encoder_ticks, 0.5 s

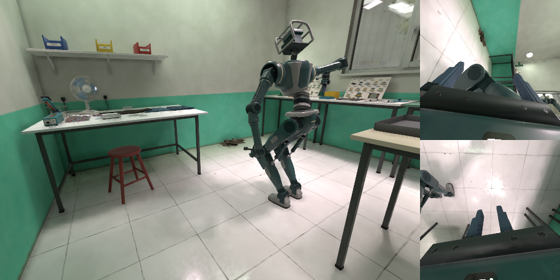R joints 66 130 -79 87 -74 83 -53, 94 -692 929, 1 1 -100, 19 -98 0, 30. L joints -10 46 -103 46 64 95 57, 78 343 545, 80 -57 -18, -8 -41 91, 110. Torso joints 317. Base. Camera -881 1398 1039, 79 -53 -29, -56 -83 -2
2795,3526,1146,3043,1210,2987,1446,30,1936,2572,880,2572,2774,3134,2701,110,317,0,0,2048

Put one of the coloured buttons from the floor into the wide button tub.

2794,3525,1147,3044,1210,2987,1447,30,1936,2573,880,2573,2774,3133,2702,110,317,-8,-29,2045
